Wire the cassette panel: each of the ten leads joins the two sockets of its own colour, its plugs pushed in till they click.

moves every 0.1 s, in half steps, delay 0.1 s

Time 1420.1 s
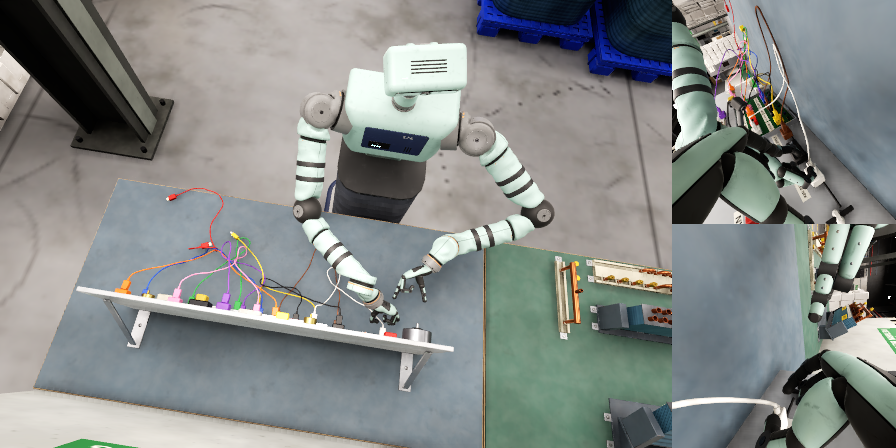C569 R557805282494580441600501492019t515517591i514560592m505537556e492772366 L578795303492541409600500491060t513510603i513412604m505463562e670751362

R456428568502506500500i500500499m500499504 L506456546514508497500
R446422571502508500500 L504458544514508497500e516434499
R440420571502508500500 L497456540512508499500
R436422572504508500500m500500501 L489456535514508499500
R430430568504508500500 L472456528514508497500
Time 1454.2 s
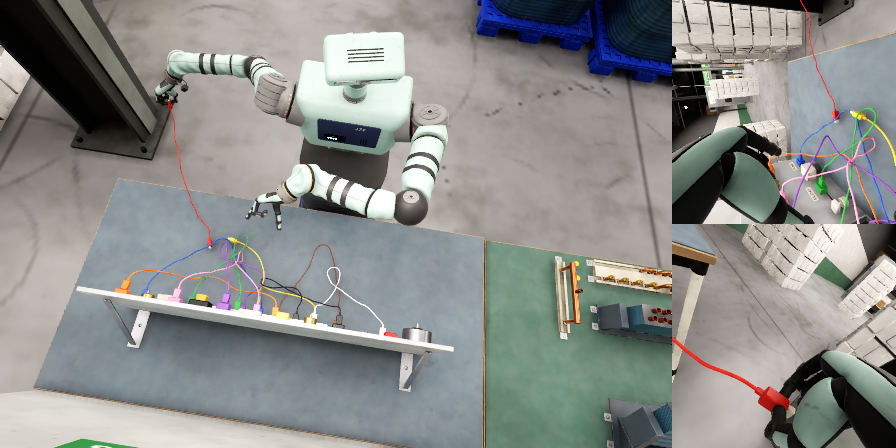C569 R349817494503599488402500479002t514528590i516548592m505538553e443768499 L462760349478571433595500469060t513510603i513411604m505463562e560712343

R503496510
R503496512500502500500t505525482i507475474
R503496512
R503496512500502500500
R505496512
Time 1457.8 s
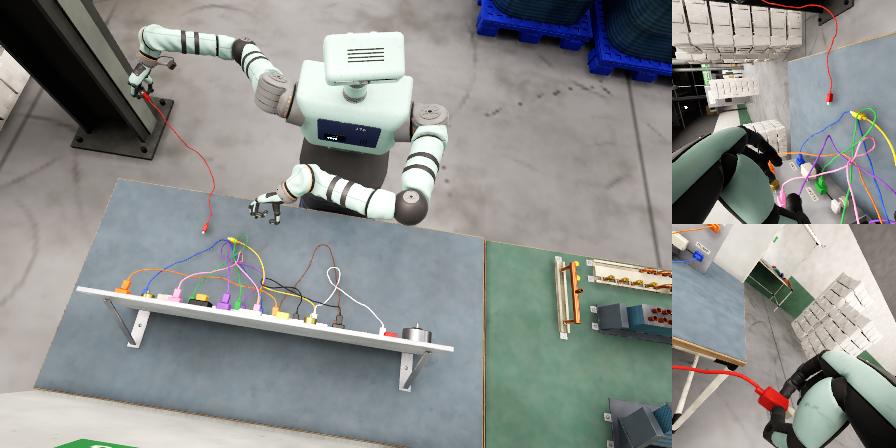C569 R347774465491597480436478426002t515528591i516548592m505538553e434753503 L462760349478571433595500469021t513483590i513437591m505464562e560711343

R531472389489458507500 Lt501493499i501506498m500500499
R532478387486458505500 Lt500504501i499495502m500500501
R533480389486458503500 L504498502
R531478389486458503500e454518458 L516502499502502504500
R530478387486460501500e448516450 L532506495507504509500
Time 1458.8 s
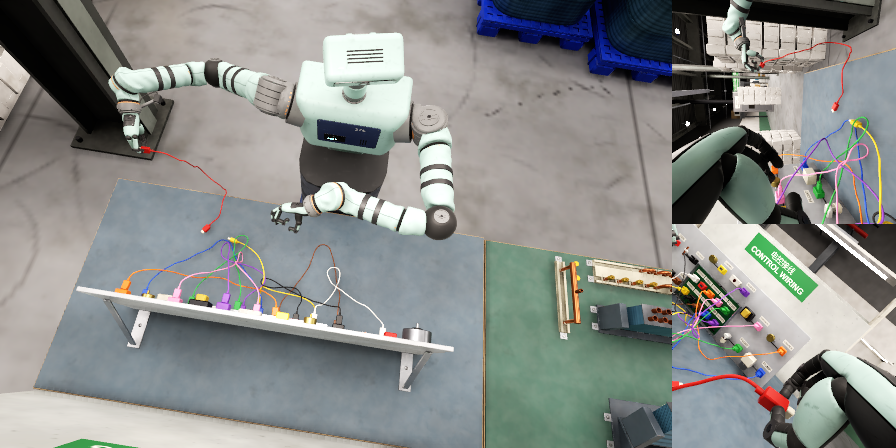C569 R365761402511589456507455411002t515527591i516547592m505538553e411758481 L479765345460574445591522464019t513483590i514439591m505464562e587726339

R582492431488460495500 L607534479527514532500
R595496440487460493500 L595534480527514532500
R602498443487458493500 L577534479527514530500
R604498443489458493500 L544532480526512528500
R603498441491460491500 L513528485524510524500
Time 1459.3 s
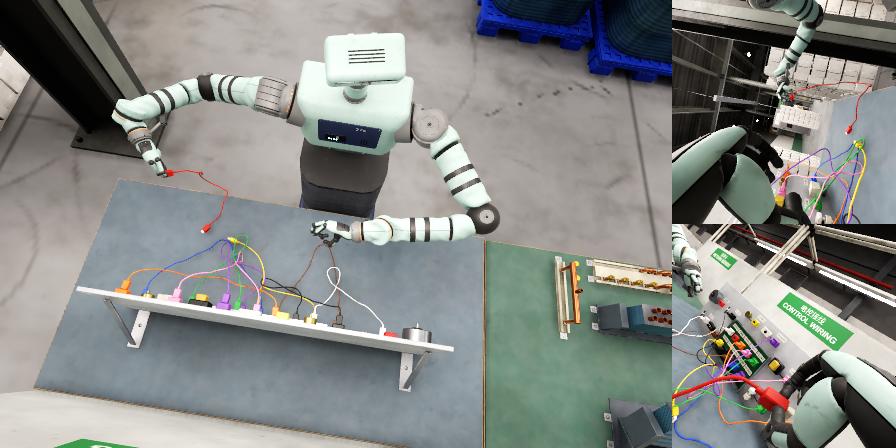C569 R388760382533583455537445425002t514527591i516547592m505538553e405762470 L504775340434569470574556463019t513483590i514439591m505464562e621739350

R603500441491460489500 L495522490515508517500
R603500441493458489500 L492512495509506511500
R605498441493458489500 L494502501
R606498443493460489500 L500498502502500502500
R606500443495462488500
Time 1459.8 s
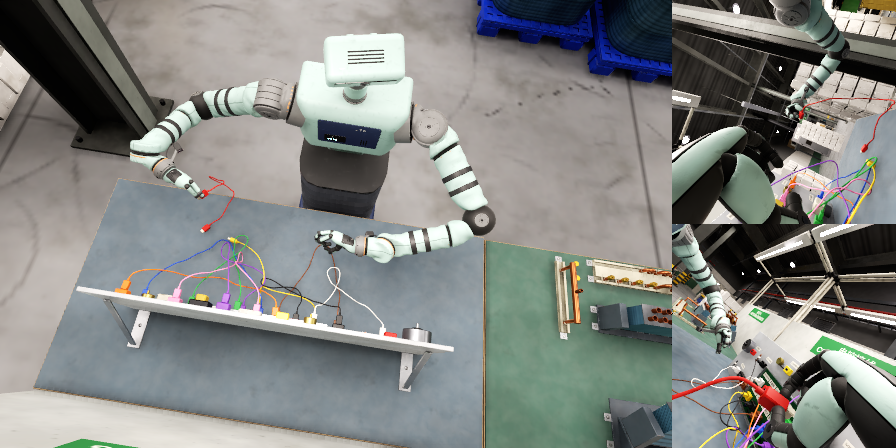C569 R421760364558575469558435452002t514527591i516547592m505538553e401768448 L504780338422561484563571467019t513483590i514439591m505464562e619745351

R606504445497466488500
R606516449499476492500 L502498502
R607526455500486496500
R609534461
R609540465
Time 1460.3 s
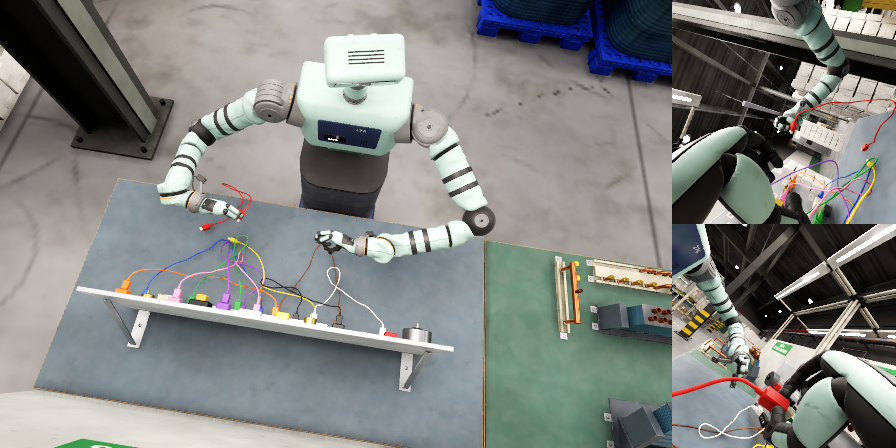C569 R447764351569570484563430467002t514527591i516547592m505538553e404774431 L504780338422561484563571468019t513483590i514439591m505464562e619745351

R609542465
R609542465
R607540465e562548455
R607540463e569546456
R603540465
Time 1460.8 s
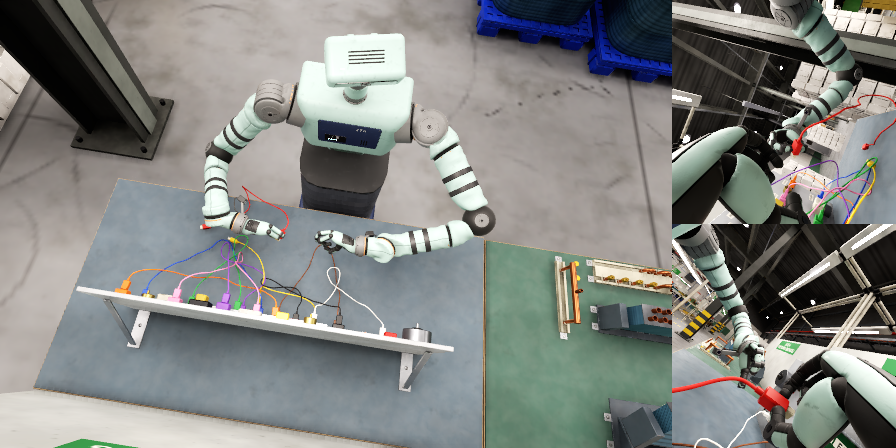C569 R477776341569570484564430468002t514527591i516547592m505538553e417786420 L504780338422561484563571468019t513483590i514439591m505464562e619745351

R594536470
R570526478
R545514486
R522506494
hold
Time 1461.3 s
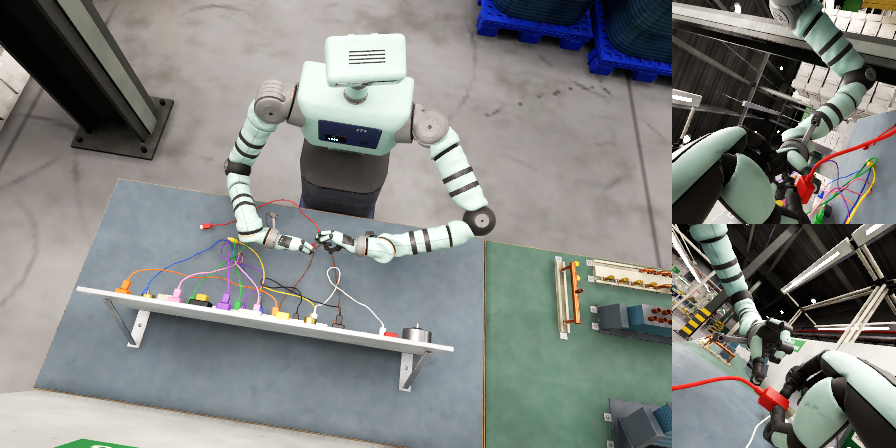C569 R499785333569570484563430467002t514527591i516547592m505538553e431793411 L504780338422561484562571468019t513483590i514439591m505464562e619745351

hold
hold
hold
hold
R498498502 L498496502
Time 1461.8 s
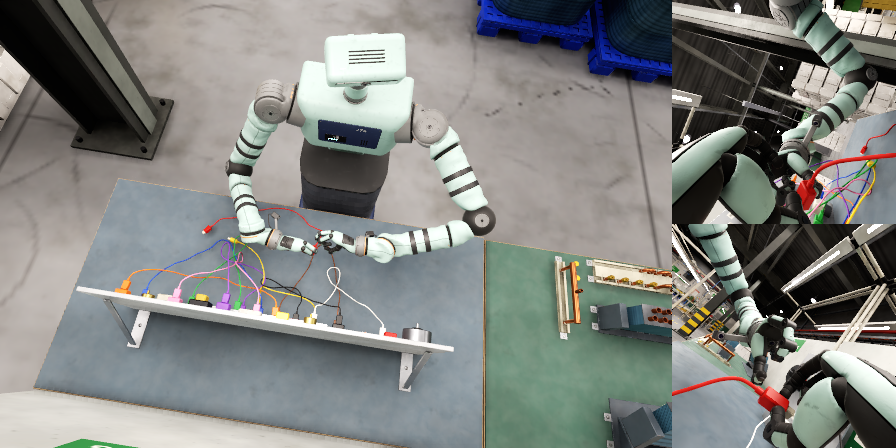C569 R499785333569570483563430467002t514527591i516547592m505538553e431793411 L504780338422561484562571468019t513483590i514439591m505464562e619745351

hold
hold
hold
R500496502 L496502502t500498500i500502500
L492506501498500502500t501493499i501507498m500500498
L488510499t500498500i500502500m500499500
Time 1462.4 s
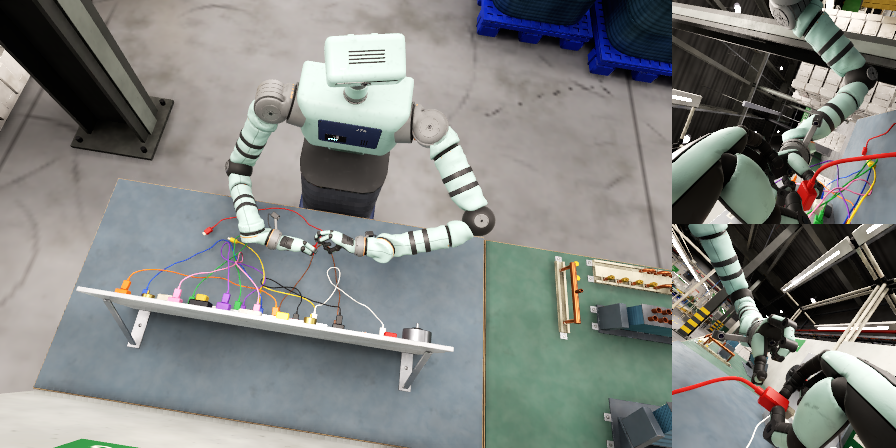C569 R499785333569570483563430467002t514527591i516547592m505538553e431793411 L504781338422561484562571467019t513483590i514439591m505464562e619746351

L484512499496500502500t501492498i501507498m500500498
L482514498496500504500t500502501i500497501m500500501
L484512497498500504500t500501501i500501501
L488510499498500502500t500499501i500503501
L492506501498500502500
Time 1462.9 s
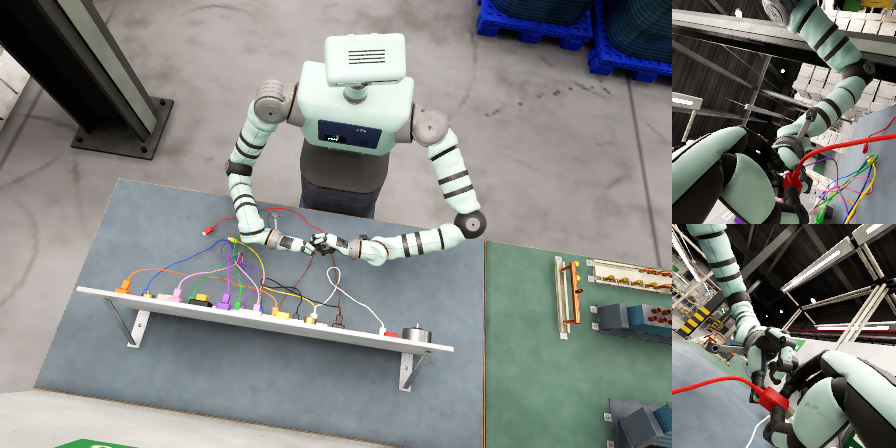C569 R499785333569570483563430467002t514527591i516547592m505538553e431793411 L499785337420558483560572466013t514479590i514443591m505464562e614752350

L496502502t501496500i501505500
L498498502t501496500i501505500
Lt500501500i500501500
Lt501493496i501507496m500500499
Lt502484492i503514491m500500497
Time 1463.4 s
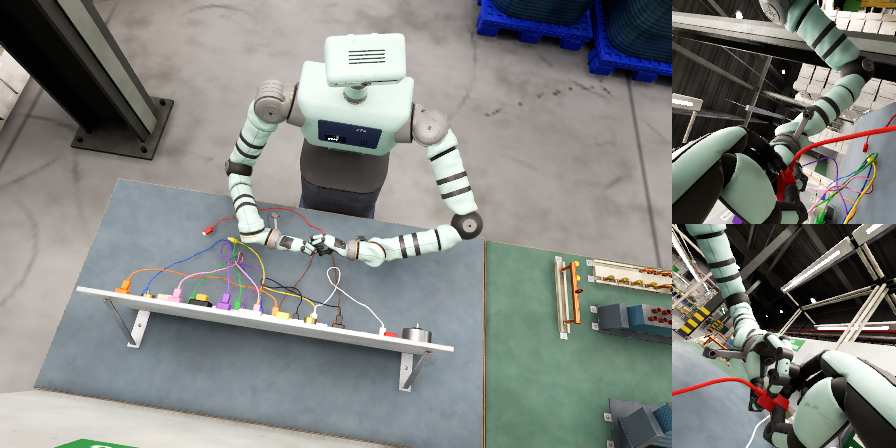C569 R499785333569570483563430467002t514527591i516547592m505538553e431793411 L498786337420557483559573465007t515476591i515448592m505464562e613753350

Lt503478488i504518487
Lm500500497
Lt503478487i505520487m500500497
hold
Lm500500497
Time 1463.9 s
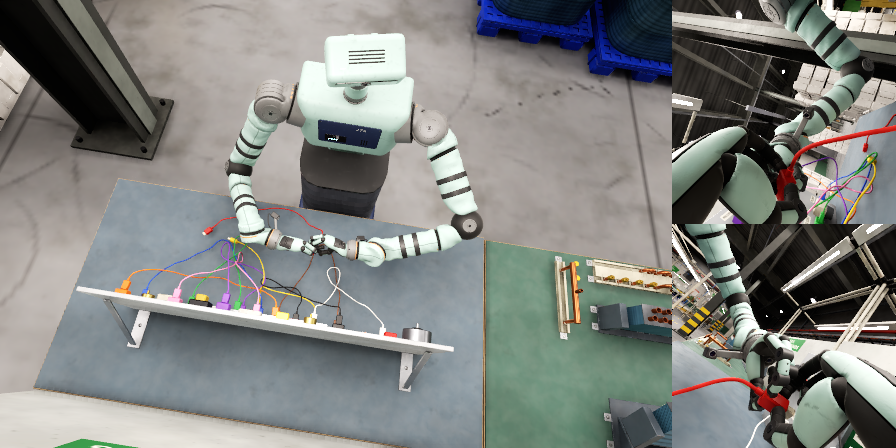C569 R499785333569570483563430467003t514527591i516547592m505538553e431793411 L498786337420557483559573465006t515475591i515449591m505463558e613753350

Rt502511495i502488492
Rt501500500i500499500
Rt500499500i500501500 Lt502478486i505520486m500500498
Rt500498500i499502500
Rt500498500i500503500 L500498502
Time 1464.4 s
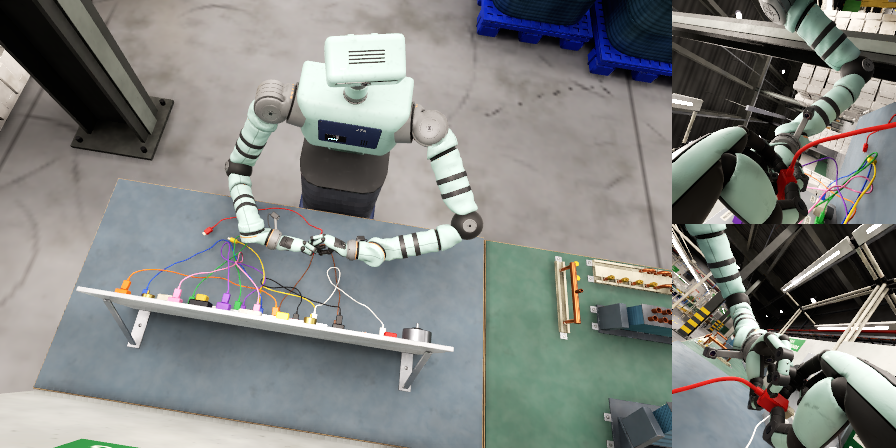C569 R499785333569570483563430467004t514526591i516548592m505538553e431793411 L498786337420557483559573465006t516475591i515449592m505463555e613753350

Rt500497500i500503500 Lm500499499
Rt500492500i499509500m500499503
Rt500492500i499509500m500499506
Rt500497499m500499507
Ri499503499m500500505
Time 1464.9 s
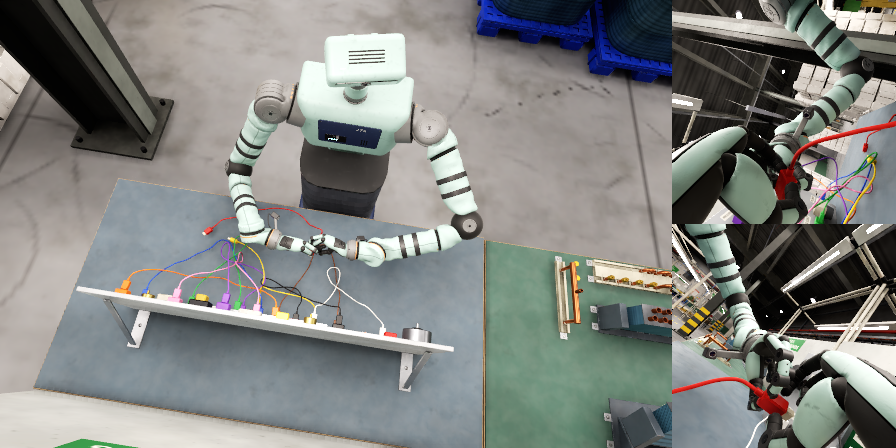C569 R499785333569570483563430467017t514518591i515558592m505536557e431793411 L498786337420557483559573465006t516474591i515449592m505462553e613753350

Rt500502500m500500504
hold
R498494502
R492490503
R484484501498500500500
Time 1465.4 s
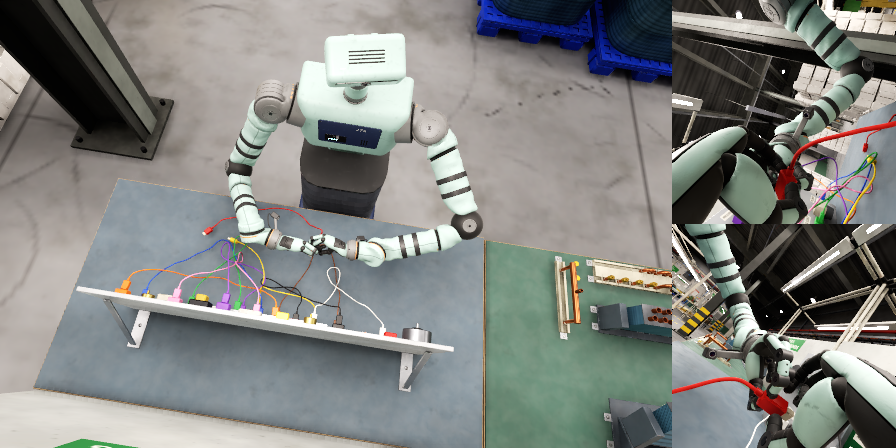C569 R499785333569570483563430467016t514519591i514559591m505536562e431793411 L498786337420557483559573465006t516474591i515449592m505462553e613753350

R476478502496500502500
R468474507495500510500
R463476509490498521500
R459478512485498531500
R459482516479498542500
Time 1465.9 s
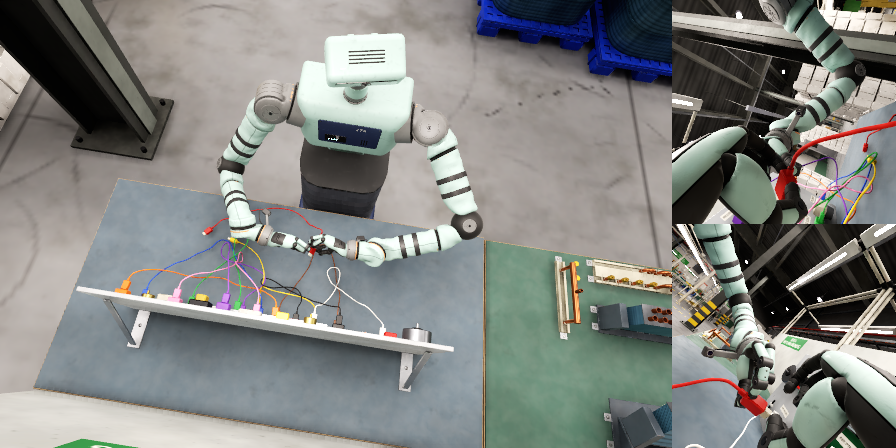C569 R491780334563575480569434471016t514519591i514559591m505536562e424789411 L498786337420557483559573465006t516474591i515449592m505462553e613753350

R459484518478498546500
R459486518478498548500e458460500
R459488518480498550500e462458499
R459488518480498550500e460454499
R461488517482498548500e464454499
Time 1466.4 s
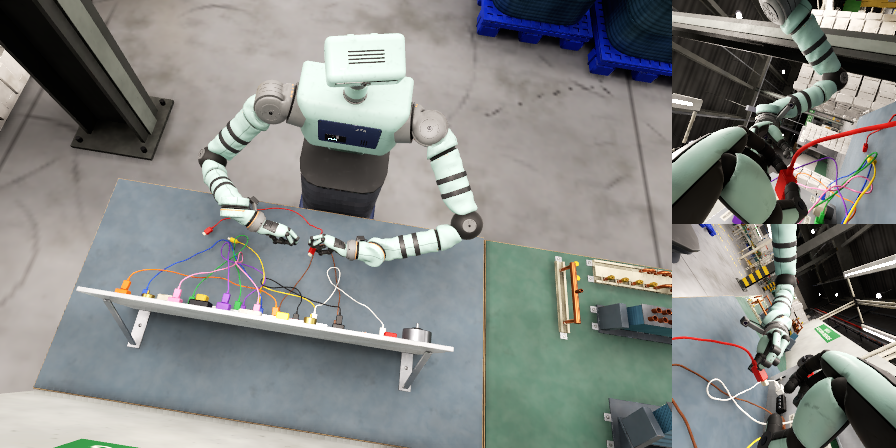C569 R478777337527589463592465483016t514519591i514559591m505536562e411777411 L498786337420557483559573465006t516474591i515449592m505462553e613753350

R465490515484498544500
R471492513487498535500
R481494510492500525500
R490494505497500514500 Lt500478486i505520485
hold
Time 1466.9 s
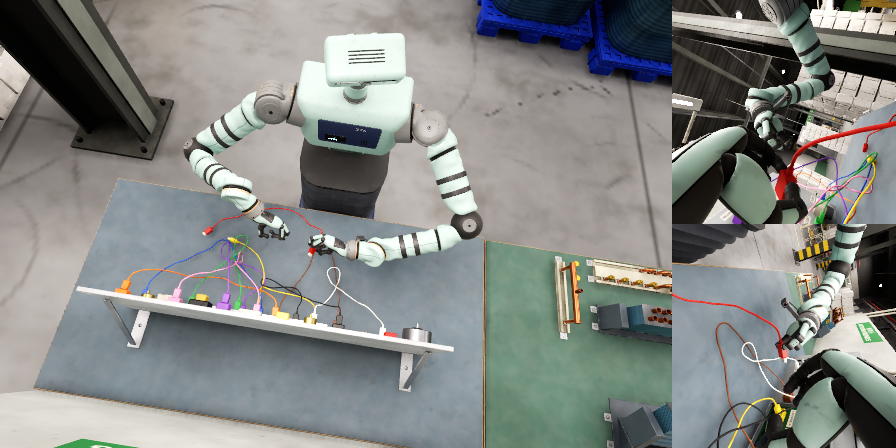C569 R468775340494587450599499487016t514519591i514559591m505536562e403766411 L498786337420557483559573465006t516474591i515449592m505462553e613753350

hold
hold
hold
hold
R504498504
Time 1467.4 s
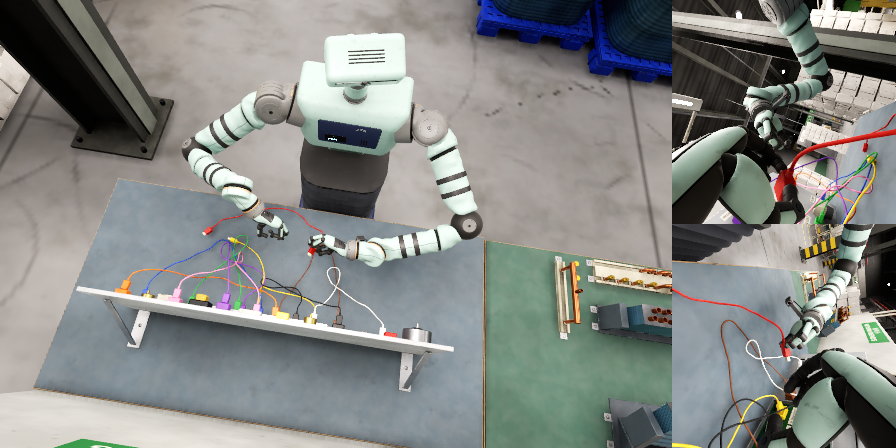C569 R467775340493587451599500487016t514519591i514559591m505536562e403766411 L498786337420557483559573465006t513474591i515448592m505462553e613753350

hold
hold
R500496502
hold
hold
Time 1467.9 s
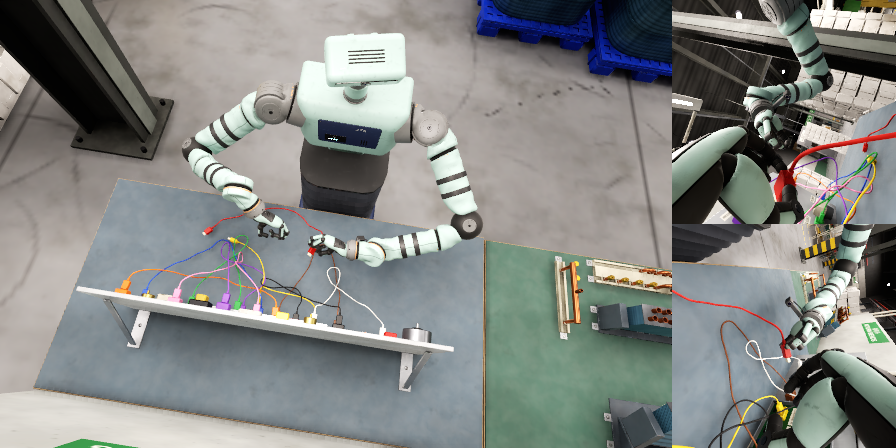C569 R468775340493587451599500487016t514519591i514559591m505536562e403766411 L498786337420557483559573465006t513474591i515448592m505462553e613753350

hold
Rt500496499i500504500 L497494494496498494500
Rt499491500i499510500 L495490484493494487500
Rt499486505i499515506 L490486473490488475500
R502498500498500500500t499485510i499517512 L485482461487482465500
R503500490494500501500t500484513i500515513 L480478454484478457500
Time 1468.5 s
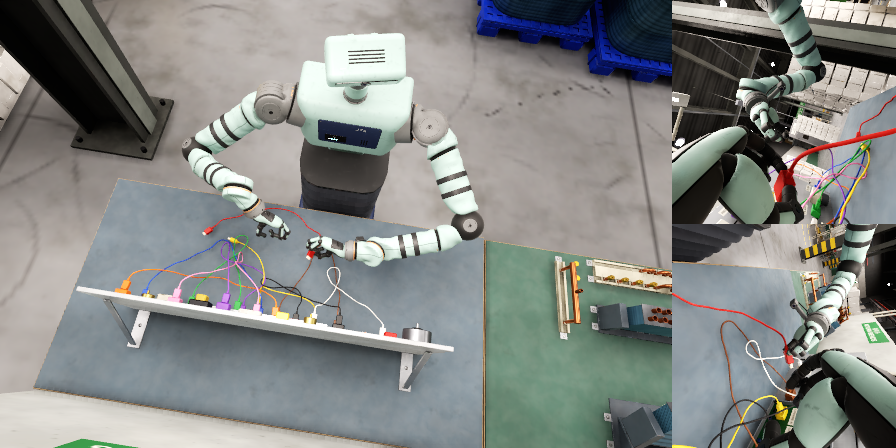C569 R468775340493587451599500487028t513512592i513568593m505536562e403766411 L497785333427565476568564465006t512474591i515448592m505462553e611747348

R504504476488502501500t500483508i500514506 L478478450486478453500
R506510453478504504500t501489503 L477478448488478453500
R508516433468504507500t500494499e549558482 L477480446488478451500
R511518421462504507500e563568483 L479482446490480453500
R513520417458506508500 L481484441492480458500
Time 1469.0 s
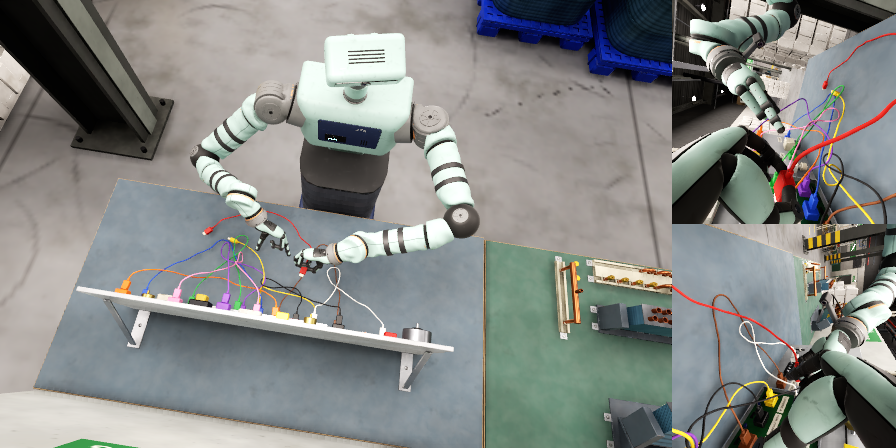C569 R469777329490578438599500485059t513490604i513588604m505536562e410774408 L492781317467584456594524476006t512474591i515448592m505462553e593717340

R516522424457506508500 L484490433495484470500
R517522436455506508500 L486498425499490484500
R518520448459506510500 L488506433497496494500
R519518460465504509500 L492518449498500498500
R516512473472502506500 L497532468
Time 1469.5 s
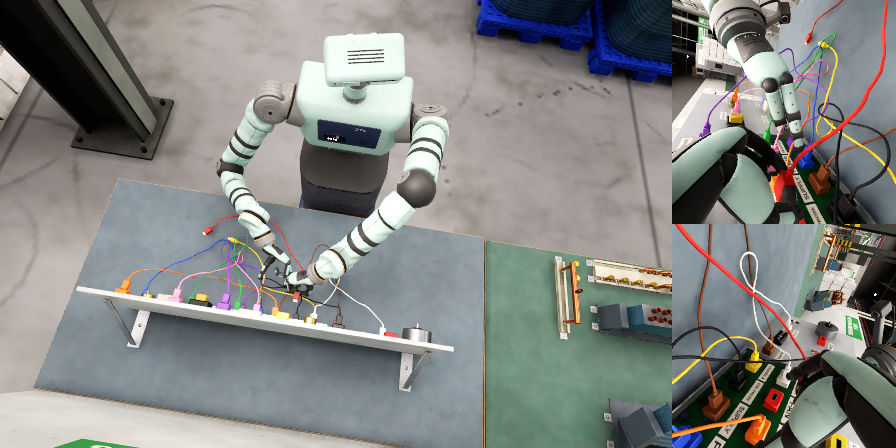C569 R472783309482548414598500480060t513490603i513588604m505536562e426789408 L488781298493587451599501487006t512474591i515448592m505462553e558694349

R511508485482502504500e512510505 L499536484t505478486e491544487
R506502496490502503500e518512504 L501528494e501538486
L502516498
L500506502
hold
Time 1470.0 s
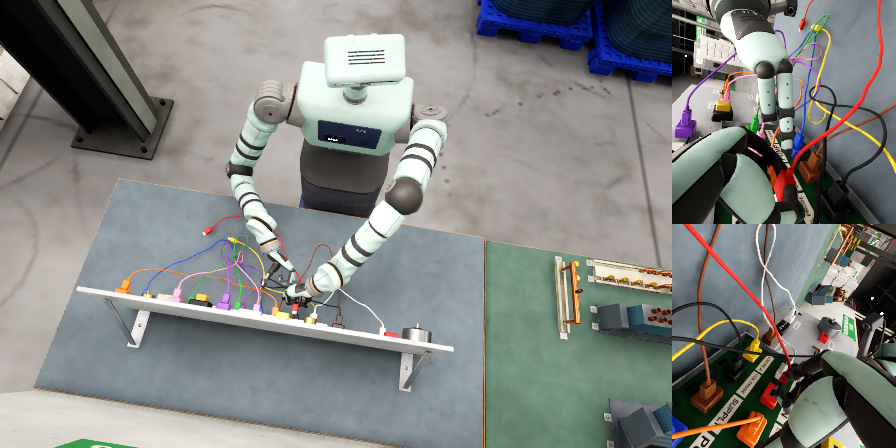C569 R474785304479534408598500478060t513490603i513588604m505536562e432793410 L487788292493587451599500487006t514474591i515449592m505462553e554703348

hold
hold
hold
hold
L504496504
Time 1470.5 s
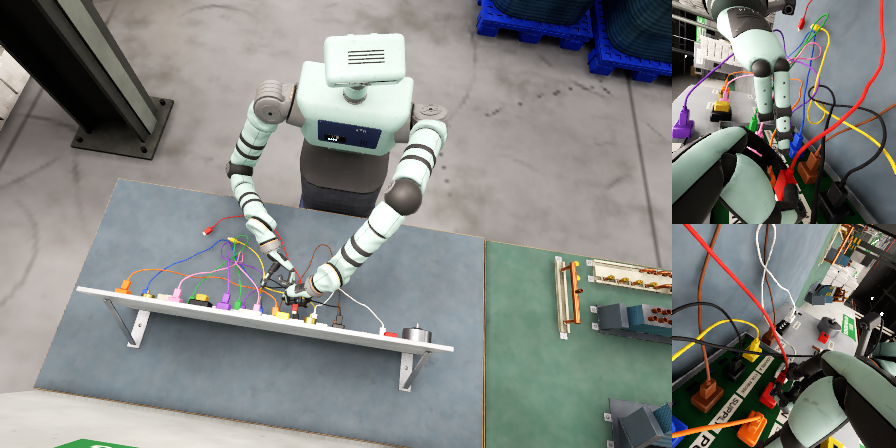C569 R474785304479534408598500478060t513490603i513588604m505536562e432793410 L487789292493587451599500487006t514474591i515449592m505462553e554703348

L506496503
hold
hold
hold
hold
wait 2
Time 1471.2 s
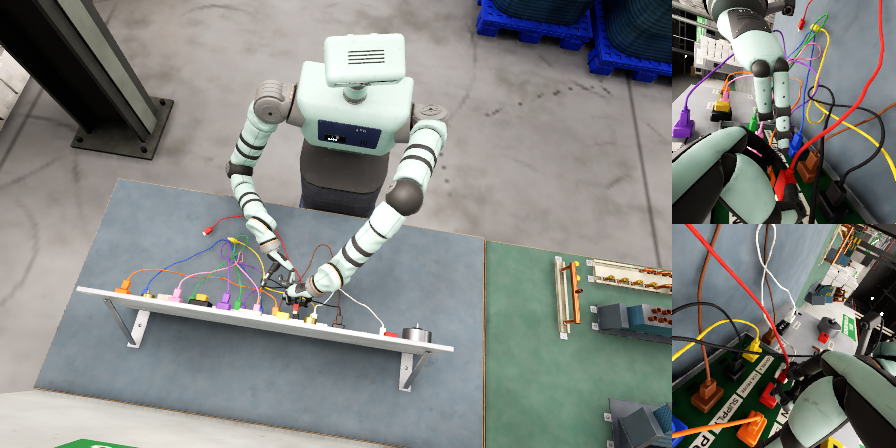C569 R474785304479534408598500478060t513490603i513588604m505536562e432793410 L488789292493587451599500487006t515474591i515449592m505462553e555703347

hold
hold
hold
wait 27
L502496496502500500500
L503496488
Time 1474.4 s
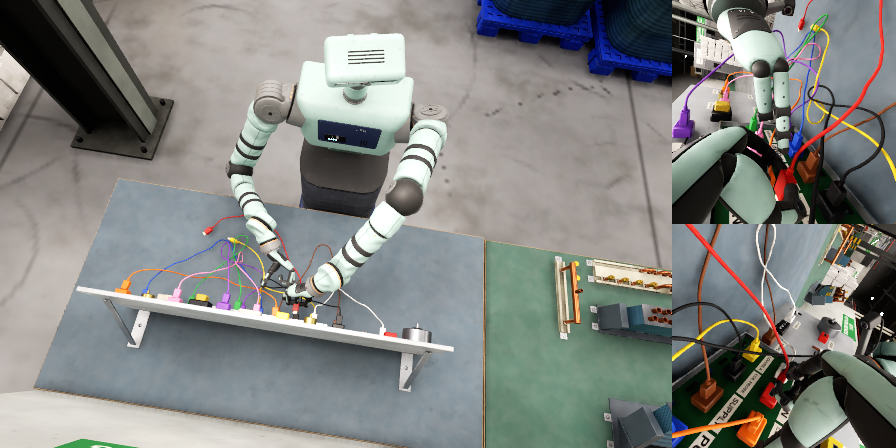C569 R474785304479534408598500478060t513490603i513588604m505536562e432793410 L488789292493587451599500487006t515474591i515449592m505462553e555703347

L501496488502500498500e486512503
L501498488e486516501
L503496488e488514501
L501494492e496512498
L502494496
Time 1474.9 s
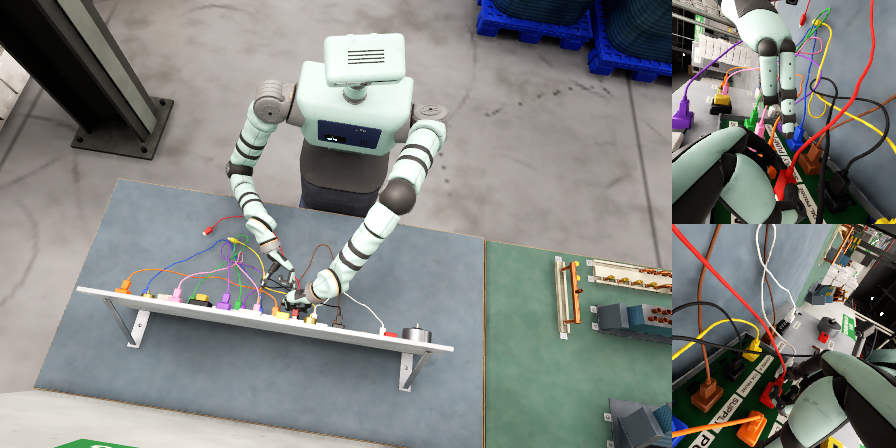C569 R474785304479534408598500478060t513490603i513588604m505536562e432793410 L487788288494588452599499487006t515474591i515449592m505462553e551705348

L502494496
hold
R502498500
hold
L504496500
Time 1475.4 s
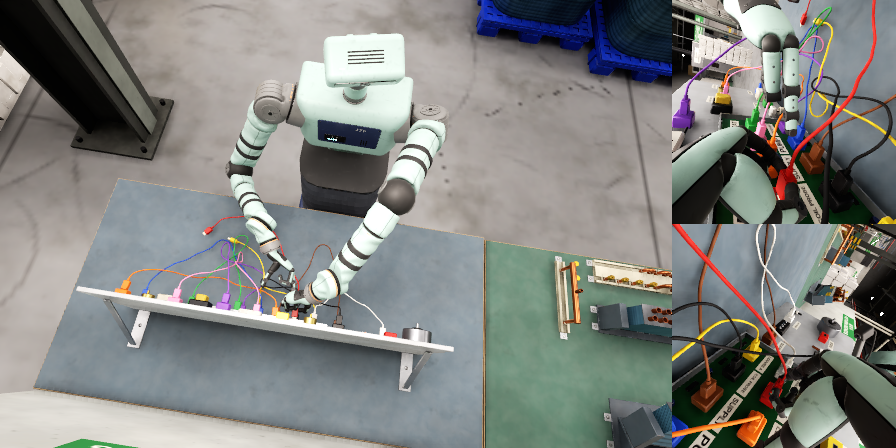C569 R474785304479534408598500478060t513490603i513588604m505536562e432794410 L487788287494588452599499486006t516474591i515449592m505462553e551706348

L504496500500500500500
hold
hold
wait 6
R502496500
R503498488
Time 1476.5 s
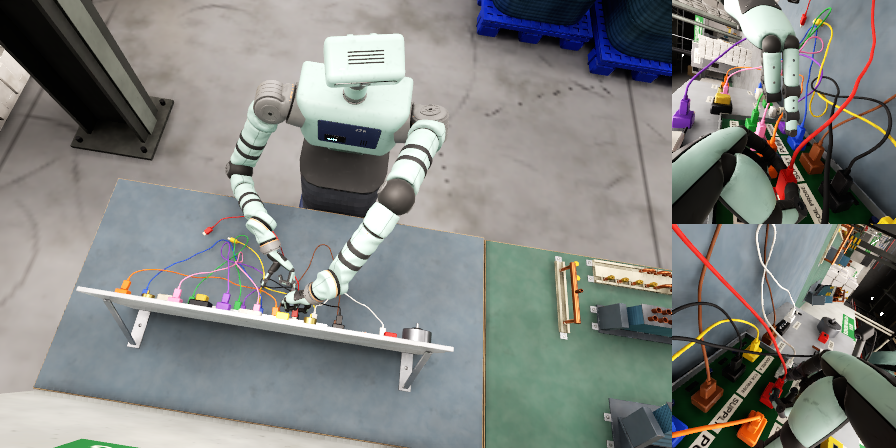C569 R474785304479534408598500478060t513490603i513588604m505536562e432794410 L487788287494588452599499486006t516474591i515449592m505462553e550706348

R502502476
R503502470
R503502470
R504502478 L504496500498502498500
R505500486 L506496499496506496500e500506498
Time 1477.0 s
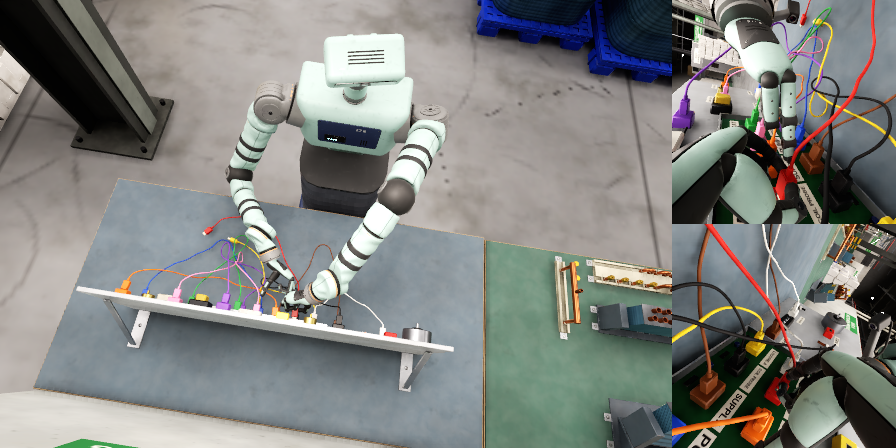C569 R474786297479534408598500478060t513490603i513588604m505536562e433792405 L487788287494588452599499486006t516474591i515449592m505462553e550706348

R505498490 L504496498t500478486
R501498490 Le504510496
R499498488 L504498496
R497496486i500502499
R493496485500502500500 L502498496e504508498
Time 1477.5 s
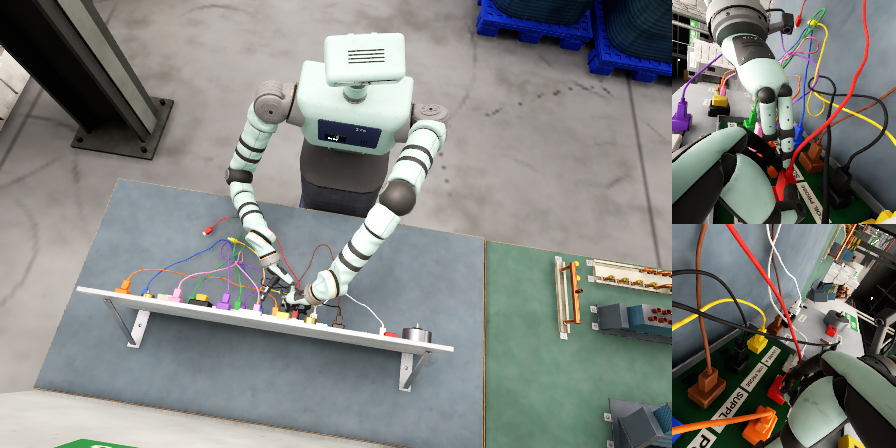C569 R475787294480534408598500479060t513490603i513589604m505536562e433790402 L487788287494587451599497484006t514474591i515449592m505462553e551707348

R492498483 L502498496e504510496
R492500479 Le504508496
R492498477i498498500 L502498496
R494500478i497497501
Ri497496501
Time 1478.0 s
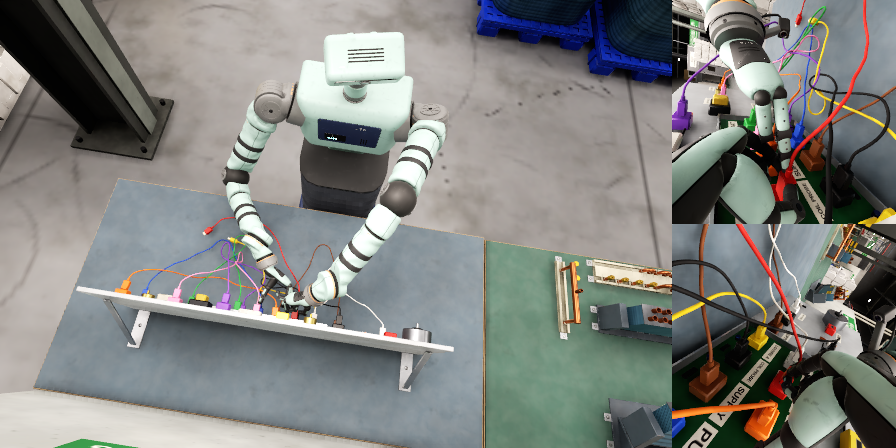C569 R473786292482534408598500481062t513490603i515592603m505536562e431788400 L487788286494587451599497484006t514474591i515449592m505462553e552708347

Ri496495501
Ri496493502
R497498488i495492502 Lt502483490i504516490
R499494508i495491503 Lt500494497i501506497
R501488532t500499500 L502498502t500501500i500499500
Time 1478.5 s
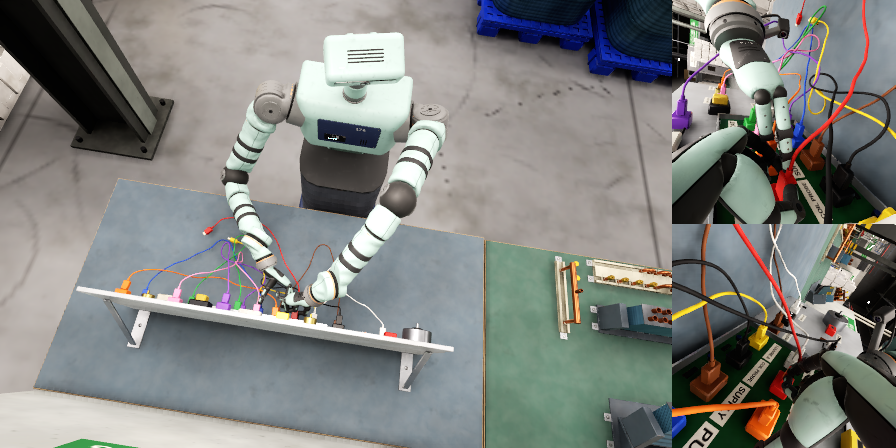C569 R473786293482534408598500481060t513491603i512590603m505536562e430788401 L487788286494587451599497484006t514474591i515448592m505462553e552708347

R503480554i498493502e507522540 Lt500502500i500499500
R502472568504502500500t500507501i501493501e500518542 L502494504t500503500i500498500
R506466572512500497500t500511499i502492495 L503492512t500503500i500498500
R512464569522498494500t500512495i502490489 L506490520t499503500i499497500
R521460560536496493500t500512488i502490486 L509482529t499507500i499492500m500501504
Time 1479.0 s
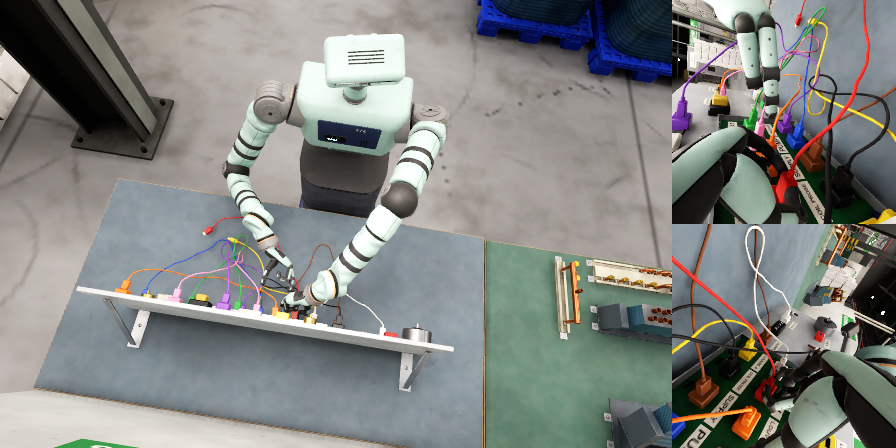C569 R473781308481540410598500479046t513498604i512576603m505536562e430792409 L487788287494587451599497484011t514478591i515446592m505462553e552707347

R527456552545494490500t500511488i501491491 L511472539t500505500m500500505
R530456550551492490500t500511492i501491496 L518452545m500500505
R528458550553492491500t501510496i500497499 L525438552500498502500m500500505
R512460551548494494500t500502498i500496499 L537432555500496504500m500501504
R494468551540494495500t500504499i500498500e462438475 L551434556
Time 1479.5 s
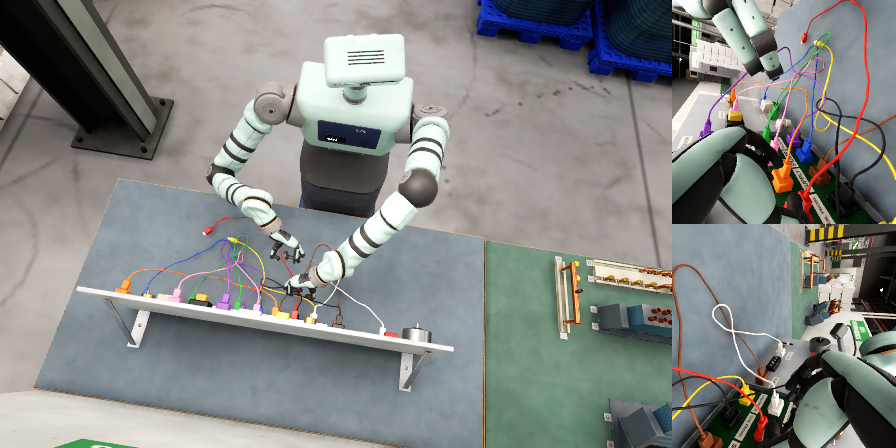C569 R480770324490578438599500485023t514515591i513564591m505536562e418775395 L492775300494586450599499485020t514483591i514438592m505463561e564689350

R462480551530496495500t500503499i501494499e455460514 L569450556500498502500m500500502
R432492552518498496500t500499500i500499500e448476551 L585468553
R410502552510498499500t500499500i500498500e447488581 L594484548502500502500
R398506551t500508498i501492497m500500498e454492596 L602494545
R394508551t500501500i500501500m500500501e463496602 L606498545
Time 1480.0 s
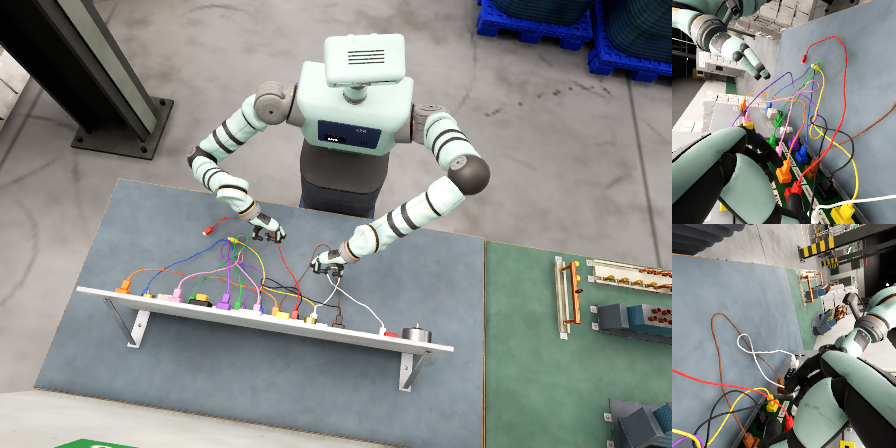C569 R463769337494586450599500487020t513515590i514560591m505536562e407769405 L512767312493586450599501486020t514483591i514438592m505463562e586681352

R394508553t500500501m500500501e472496599 L606500545
R394512551t500497501e482498594 L598500542
R396518549e493502585 L585500537
R404534546e506514576 L563502527
R411552542 L540500517
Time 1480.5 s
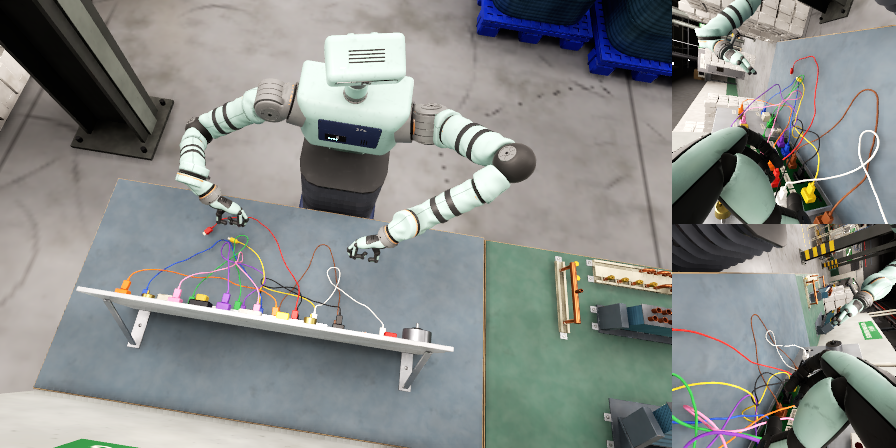C569 R431775351494586450599500487019t513517590i514561591m505536563e402771436 L539767324492586450599501486020t514483591i514438592m505463562e616681362

R417570537 L521500508
R423582535
R427586534
R431584534e532534523
R440576529
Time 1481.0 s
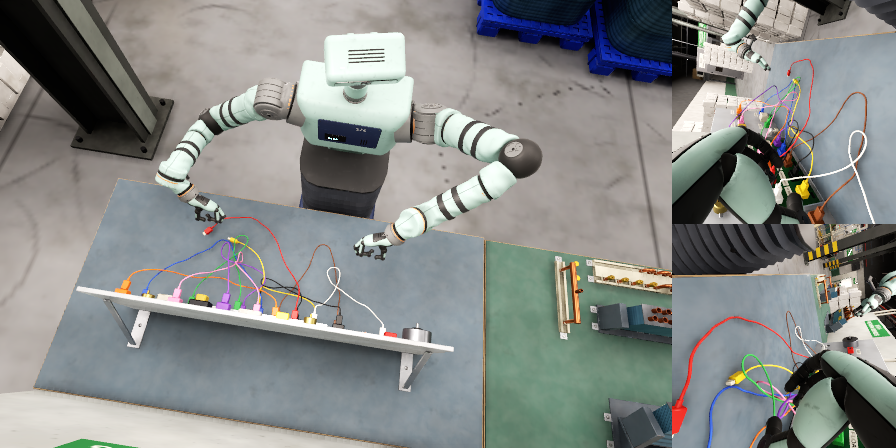C569 R412795359494587450599500487019t513517590i514561591m505536563e408777447 L541768325493587451599500486020t514483591i514438592m505463562e618681364

R454566524
R473546514
R489526507
R498510504
hold
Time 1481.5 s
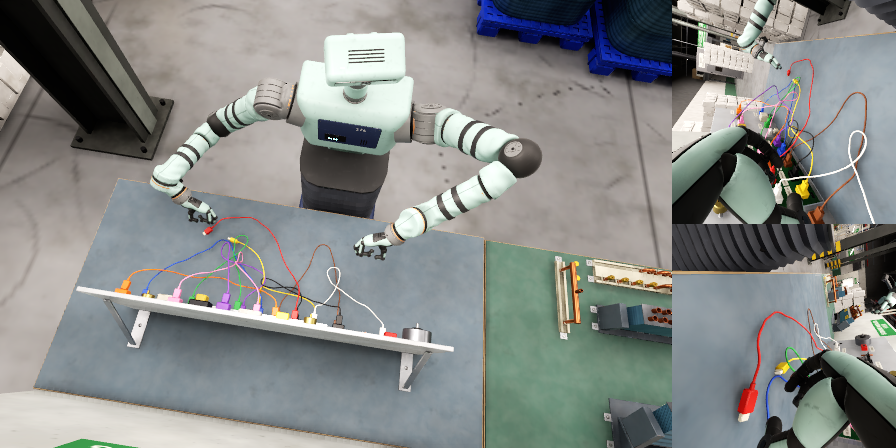C569 R402810364494587451599500487019t513517590i514561591m505536563e413783449 L541768325493587451599500486020t514483591i514438592m505463562e617680364

R502496502
hold
hold
hold
R500496500
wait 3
R502498500498508498500t500501500
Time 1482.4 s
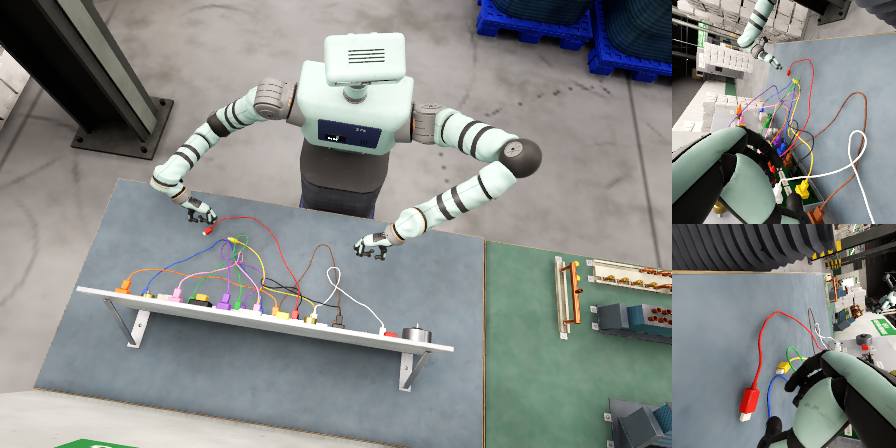C569 R402810364493587451599500487019t513517590i514561591m505536563e413783449 L541768325493587451599500486020t514483591i514438592m505463562e617680364

R504502498498518498500t501506499i501494499m500500499
R506508497500530498500t501502500i500498500m500501500
R508512497500542496500t501506499i501495499m500500499e545536512
R508512495497548494500t501513496i502489496m500500497
R507512493496548494500t500499500i500499500m500499500
